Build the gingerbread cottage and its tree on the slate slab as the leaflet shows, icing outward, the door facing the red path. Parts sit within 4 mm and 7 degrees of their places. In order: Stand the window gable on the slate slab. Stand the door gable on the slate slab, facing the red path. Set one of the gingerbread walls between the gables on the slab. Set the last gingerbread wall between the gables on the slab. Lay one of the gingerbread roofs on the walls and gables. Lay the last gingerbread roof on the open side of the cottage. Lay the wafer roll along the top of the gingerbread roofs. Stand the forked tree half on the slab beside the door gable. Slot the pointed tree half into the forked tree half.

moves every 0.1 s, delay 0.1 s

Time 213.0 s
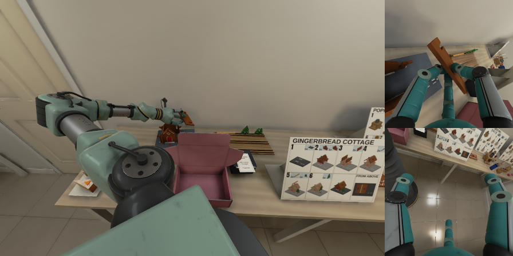C540 R598549166529565570592500462142t500418647i571541647m429541647e523535094 L487612407571547552548413512003t500513646i504495646m494495644e405552328 E562540

L497489501492482488500
L498490502492481489500
L498490502491481489500
L498491502491481489500
L497491502491481489500
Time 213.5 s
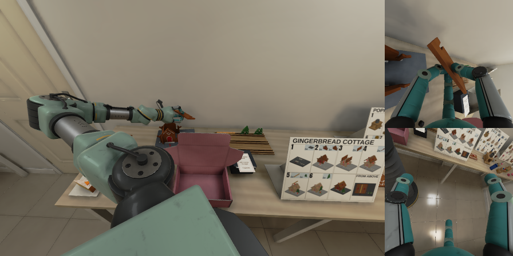C540 R598549166529565570592500462142t500418647i571541647m429541647e523535094 L486608408564543564528410532003t500513646i504495646m494495644e404551326 E562540

L497491503491481490500
L496491503491481490500
L496491503491482490500
L496491502490482490500
L495491502490481490500e502495503
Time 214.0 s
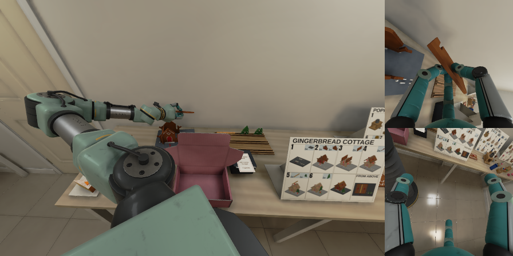C540 R598549166529565570592500462142t500418647i571541647m429541647e523535094 L483604410549543575499414550003t500513646i504495646m494495644e404549326 E562540

L495492501490481491500e503496504
L495492501490481491500e504498505
L495492501489481491500e503495505
L494492501489481491500e504493506
L493493502489481491500e504494506
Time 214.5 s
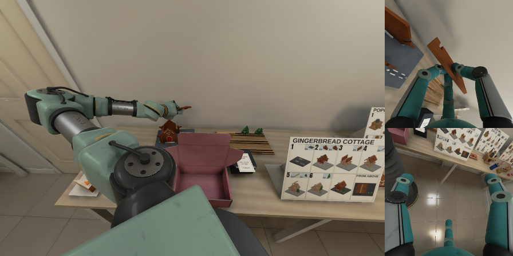C540 R598549166529565570592500462142t500418647i571541647m429541647e523535094 L481601410535549580475423559003t500513646i504495645m494495644e405547328 E562540

L493494502489482492500e505494507
L493496503488482492500
L494498503488481492500
L495501503488481492500
L495502503488481493500
